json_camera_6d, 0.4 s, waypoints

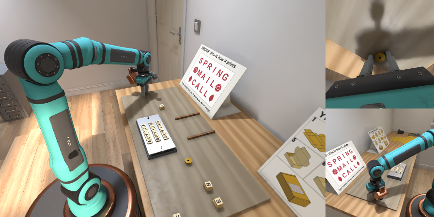R -111 -99 1117, 2 81 58, -37 54 -75, 36. Camera 1419, -2 -81 -58
{"arm": {"position": [-0.111, -0.099, 1.117], "rotation": [0.927, 0.204, -0.314, -0.373, 0.543, -0.752], "gripper": 0.036}}

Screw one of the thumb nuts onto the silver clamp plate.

{"arm": {"position": [-0.111, -0.099, 1.117], "rotation": [0.927, 0.204, -0.314, -0.374, 0.544, -0.751], "gripper": 0.015}}
